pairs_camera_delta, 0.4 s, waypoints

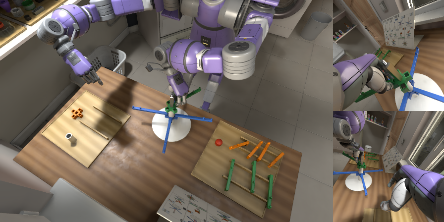R -282 -133 782, 27 44 86, 57 64 -51, 29, tips 15 16 124, 15 77 126, 7 43 74, -10 40 66. L 47 -46 860, 2 55 84, -58 -68 46, 7, tips 14 -37 124, 24 -59 125, 5 -60 125, -11 -43 56. Base. Camera 918, -1 -51 -86

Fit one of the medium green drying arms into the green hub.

R: position x=+0 y=+0 z=+1 grip=-1 thumb thumb_x=+0 thumb_y=+0 thumb_z=+0 index index_x=+0 index_y=+0 index_z=+0 ring ring_x=+0 ring_y=+1 ring_z=+0 | L: position x=+0 y=-1 z=-2 rotation rx=+1.0 ry=+0.9 rz=-0.5 grip=-7 thumb thumb_x=+4 thumb_y=-26 thumb_z=-11 index index_x=-2 index_y=+12 index_z=-5 middle middle_x=+0 middle_y=+13 middle_z=-6 ring ring_x=+0 ring_y=+0 ring_z=+0 | base forward=+0 left=+0 turn_left=+0.0
